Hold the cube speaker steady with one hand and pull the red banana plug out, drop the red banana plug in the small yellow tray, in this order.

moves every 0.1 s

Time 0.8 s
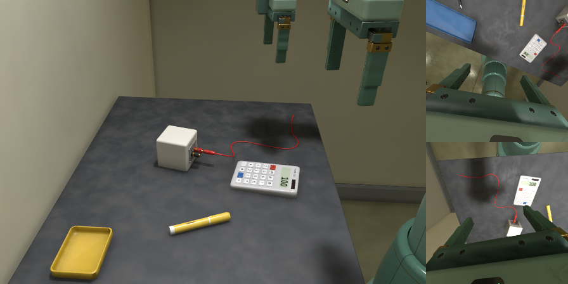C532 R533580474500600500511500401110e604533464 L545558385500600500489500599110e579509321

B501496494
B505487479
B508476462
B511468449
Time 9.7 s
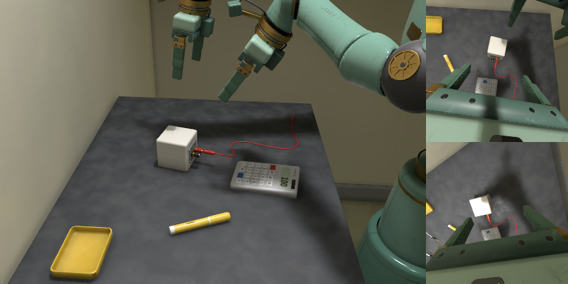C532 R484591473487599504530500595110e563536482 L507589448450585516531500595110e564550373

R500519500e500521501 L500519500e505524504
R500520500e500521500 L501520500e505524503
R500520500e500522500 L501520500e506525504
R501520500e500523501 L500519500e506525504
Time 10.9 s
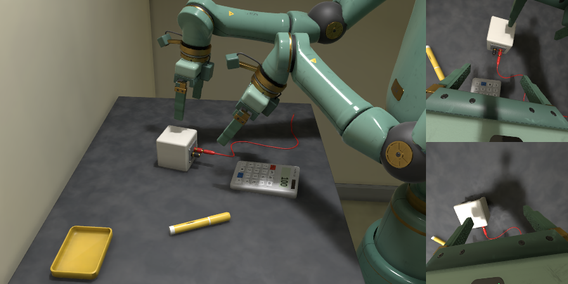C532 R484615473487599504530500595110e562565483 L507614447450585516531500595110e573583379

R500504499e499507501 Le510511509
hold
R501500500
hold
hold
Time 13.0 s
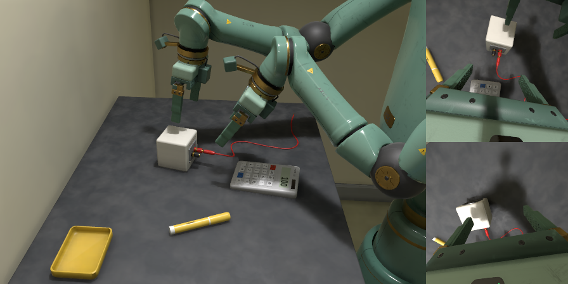C532 R481616471487599504530500595110e558577486 L505616449450585516531501595086e575597387

R474500477 L483526508500500500460
R472501476 L484533505500500500465
R479504479501500501500 L488528503
R487508484 L492519503
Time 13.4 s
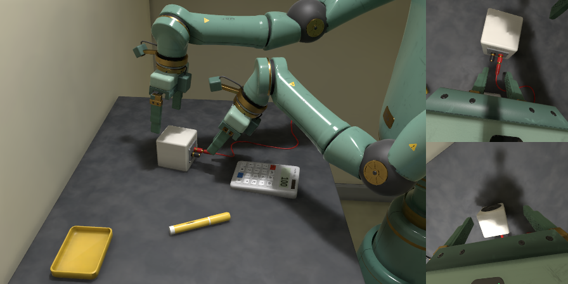C532 R471617462488599505530499595110e550562475 L499629451450585515530501595036e570595386

R490510488 L493515503
R497517489 L493514503
R506528490 L494512502
R511533493 L496508501
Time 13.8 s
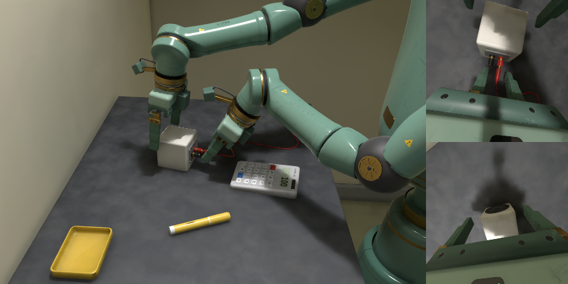C532 R472627457487599505531499595110e547552471 L496634452450585515530501595036e567594387

R512530495
R510523497
R508516498
R505510499
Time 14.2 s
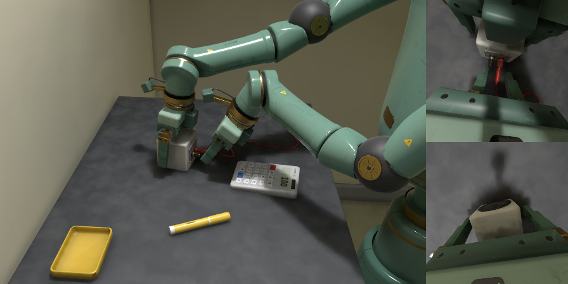C532 R476636456487599505530500595110e550561470 L495635452450585515530501595036e567594387

hold
L500500500
hold
R500499500500500500460
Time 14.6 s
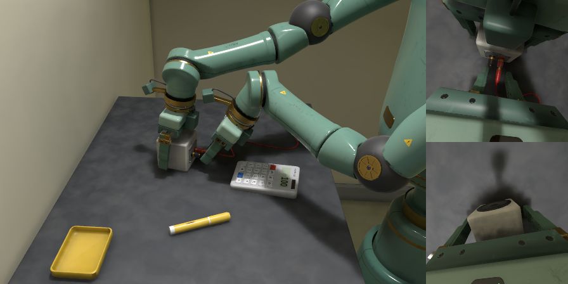C532 R476637456487599505531500595105e551561470 L495635452450585515530501595036e567594387

R501499500500500500460
R501500500500500500460
R501500500500500500490
R501500500500500500490
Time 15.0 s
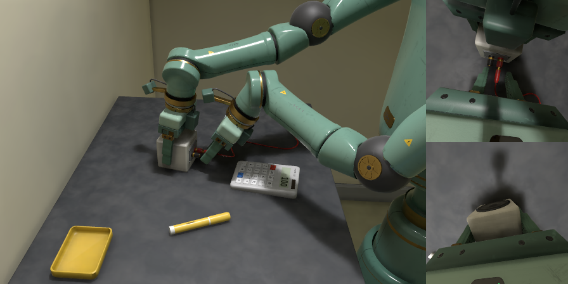C532 R476637456487599504531500595075e551562470 L495635452450585515530501595036e567594387

R500500500500500500490
hold
hold
L502499499500500500484
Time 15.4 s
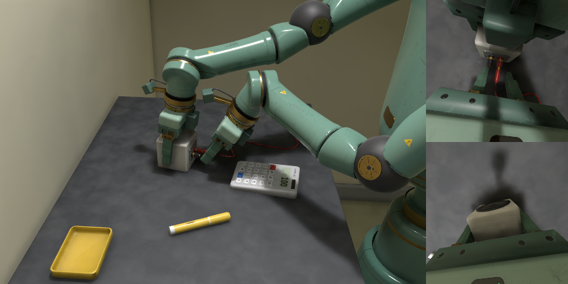C532 R476637456487599504530500595075e551561470 L495635452450585515530501595036e567594387

L503499498500500500464
L502499499
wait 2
L501499500
L504499499
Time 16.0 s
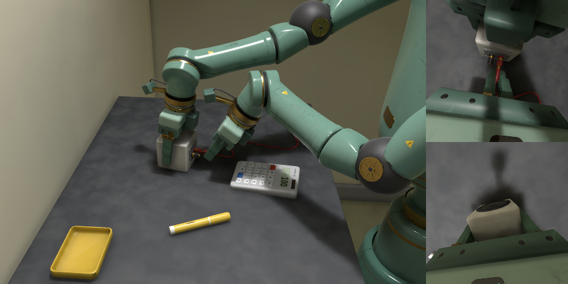C532 R476636456487599504531500595075e551561470 L496635452450585515530501595008e568594386

L507499498
L512499496e506505493
L515499496e508506492
L516499496
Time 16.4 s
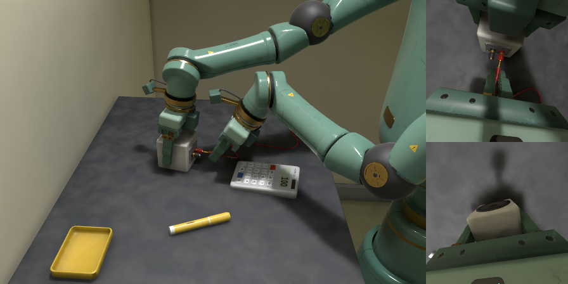C532 R476636456487599504531500595075e551561470 L500634451450585515530501595008e570596384

L513498496
L511495496
L509492497
L505494498
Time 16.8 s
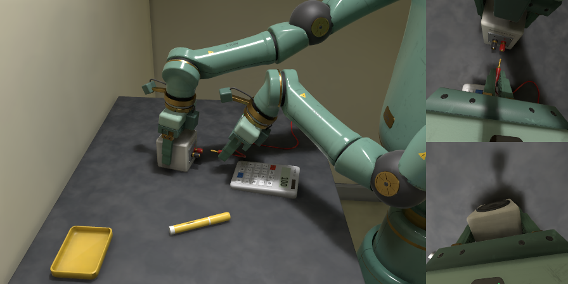C532 R476637456487599504530500595075e551561470 L505632449450585516530501595008e574598383

hold
hold
hold
R501500500500500500535 L493493492501497500500
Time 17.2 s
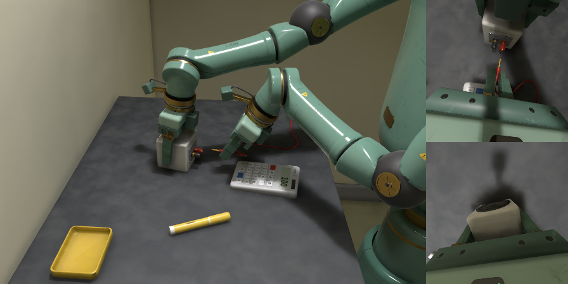C532 R476636456487599504530500595075e551561470 L505632449450585515530501595008e574598383

L484487483502495499500
L476484474502493499500
R500498500 L470482469503491499500e486495490
R498487501 L467484466503491499500
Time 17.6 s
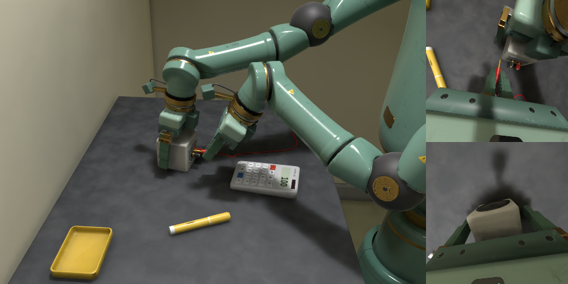C532 R476636456487599504531500595110e551562470 L494624437450585513519496598008e570597380

R496474502 L466486464503491499500
R497461503 L466489464502491499500
R499454504 L465492464502491500500
R509461506 L465495464503491500500
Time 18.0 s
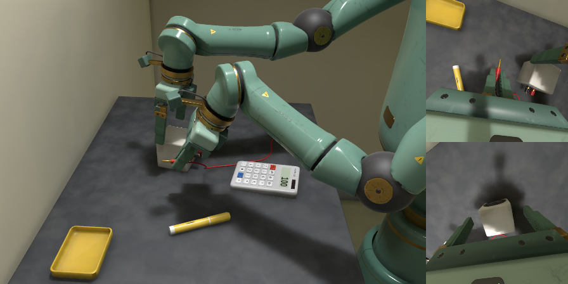C532 R475619458486599504530500595110e553566472 L478620421449586510505492600008e563594375

R519473508 L465497463503491500500
R522487507 L466499463503491500500
R519497505 L466501463503491500500e482487484
R512501502 L466505464503491500500
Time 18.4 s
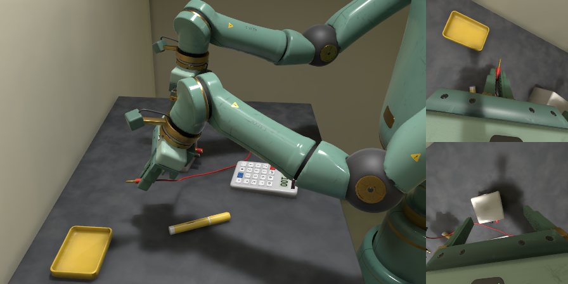C532 R483614460486599504530500595110e558576476 L463621405449586507491487599008e556589369

L466507463503491501500
L466511464503490501500
L468514465504490501500
L472515469503490501500
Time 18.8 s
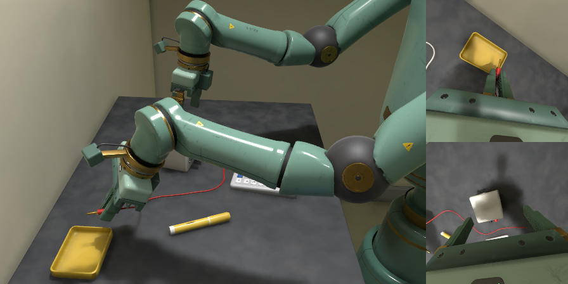C532 R483614460487599504530500595110e559576476 L449626389448585504477481595008e548581366

L477516474503491501500
L484514482502493501500
L489511488501495501500
L495505494
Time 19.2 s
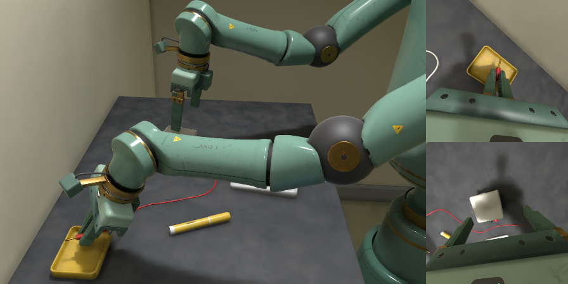C532 R483614460487599504530500595110e559576476 L442632382447585501468478592008e542574367

hold
L501500500
hold
L500501501
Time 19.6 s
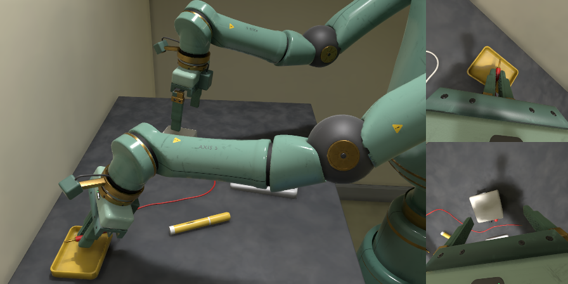C532 R483614460487599504530500595110e559576476 L442632382447585501468478592008e541574367

L499505501
L498510501
L499511501
L500508501
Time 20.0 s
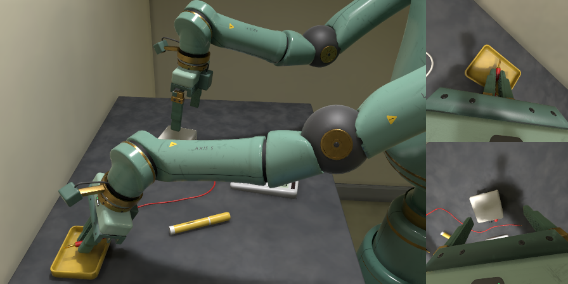C532 R483614460487599504530500595110e559576476 L441636382447585501468479592008e540571369

L501504500
hold
hold
L500500500501500500516
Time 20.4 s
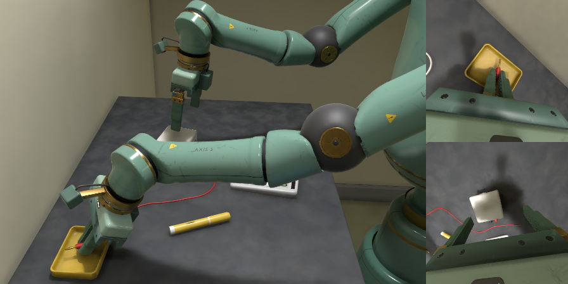C532 R483614460487599504530500595110e559576476 L441637382447585501468478592011e539571369

hold
L501499500500500500500
hold
L500496500
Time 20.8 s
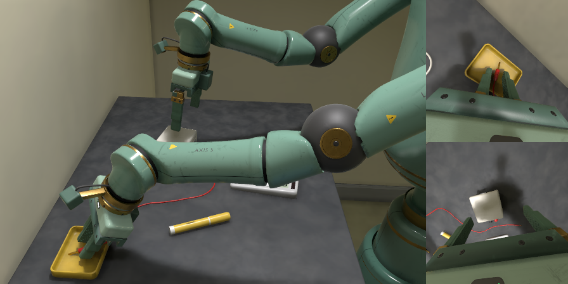C532 R483614460487599504530500595110e559576476 L441637382447585501468478592024e540571369

L500491501
L500482501
L501471500
L500462500500500500531
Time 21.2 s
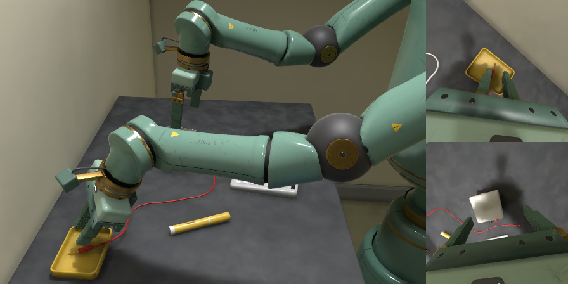C532 R483614460487599504530500595110e559576476 L441627382447585502468478592029e541573367

L500457500
L500458500
L500465500500499500500
L500476500
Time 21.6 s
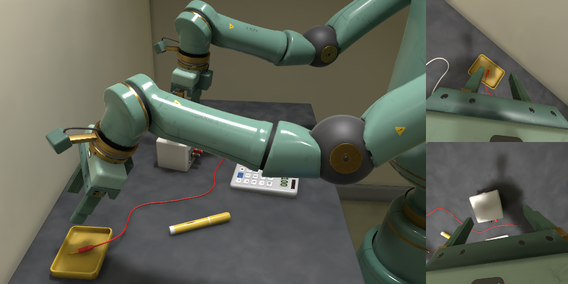C532 R483614460487599504530500595110e559576476 L441611382446584501468478592055e541573365

L500489501e497496497
Le498498497
hold
L500499500
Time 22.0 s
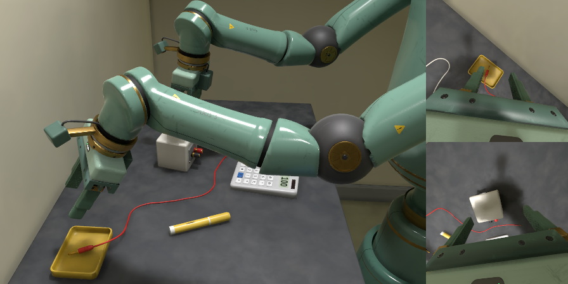C532 R483614460487599504530500595110e559576476 L441610382447585501467478592055e540573365

hold
hold
L500498500
hold
hold
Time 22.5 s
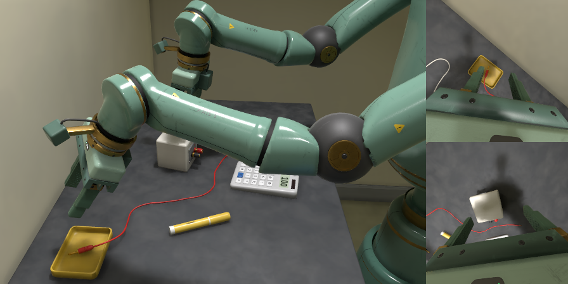C532 R483614460487599504530500595110e559576476 L441609382447585501467478592055e540572365

hold
hold
hold
hold
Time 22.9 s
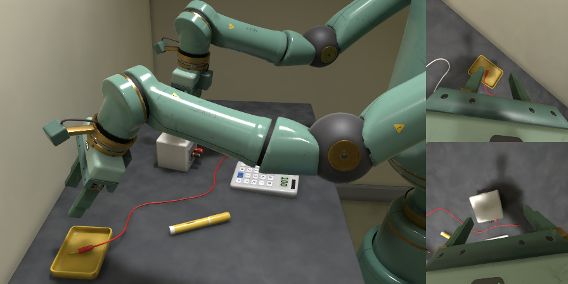C532 R483614460487599504530500595110e559576476 L441609382447585501467478592055e540572365

hold
hold
hold
hold
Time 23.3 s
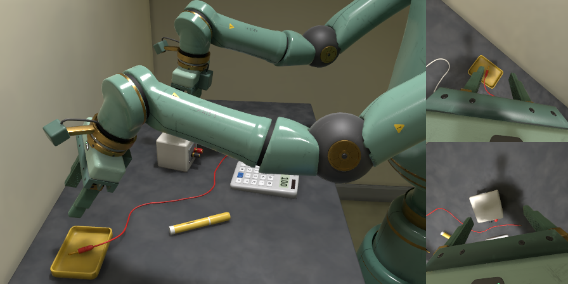C532 R483614460487599504530500595110e559576476 L441609382447585501467478592055e540572365

done
